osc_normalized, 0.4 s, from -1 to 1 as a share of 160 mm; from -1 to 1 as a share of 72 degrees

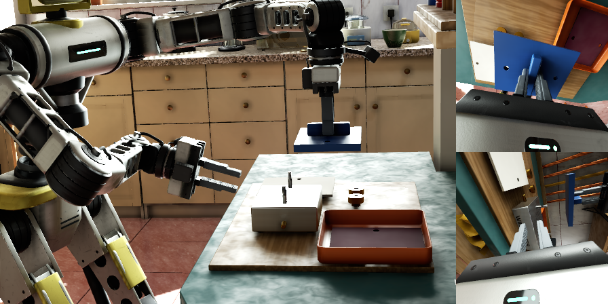R 391 60 78, 91 29 -28, 27 9 96, 22. L 573 113 182, 0 0 -100, 31 -95 0, 16. Base. Camera 1087 -1208 469, -47 85 -22, 88 47 -6

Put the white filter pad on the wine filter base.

[-0.171, 0.518, -0.125, 0.019, -0.060, 0.002, 0.69, 0.000, 0.000, 0.000, 0.000, 0.000, 0.000, 1.00, 0.000, 0.000, 0.000]
